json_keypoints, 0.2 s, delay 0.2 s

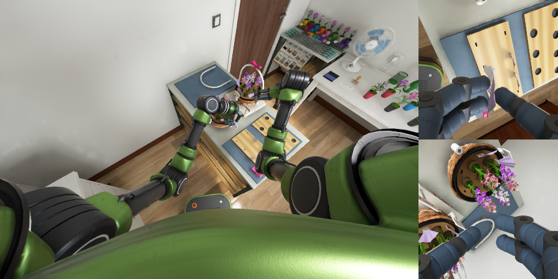R 604 -346 383, 47 49 -73, -7 85 52, 14, tips 0 -16 145, 12 15 147, -12 15 146. L 504 -198 328, 5 -36 -93, 13 -92 36, 4, tips 0 14 145, 12 -7 146, -12 -7 146. Base. Camera 94 -11 963, 45 -6 -89, -13 -99 0
{"right": {"points": [547.3, -404.4, 470.9, 605.1, -360.0, 374.2, 602.8, -331.4, 391.8], "thumb": [0.0, -15.9, 145.4], "index": [11.5, 14.8, 146.7], "middle": [-11.5, 14.9, 146.3]}, "left": {"points": [497.6, -155.4, 440.3, 505.3, -209.3, 332.7, 502.2, -187.4, 324.1], "thumb": [0.0, 14.1, 144.8], "index": [11.5, -6.8, 146.0], "middle": [-11.5, -6.6, 145.8]}, "base": [0.0, 0.0, 0.000]}

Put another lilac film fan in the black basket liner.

{"right": {"points": [547.9, -404.5, 470.8, 605.7, -360.2, 373.9, 603.4, -331.4, 391.6], "thumb": [0.0, -16.0, 145.4], "index": [11.5, 15.1, 146.8], "middle": [-11.5, 15.0, 146.3]}, "left": {"points": [498.3, -155.5, 440.2, 505.6, -207.7, 331.9, 503.0, -189.2, 324.7], "thumb": [0.0, 7.2, 142.4], "index": [11.5, -0.9, 143.1], "middle": [-11.5, -2.5, 144.3]}, "base": [64.9, 82.0, -0.173]}
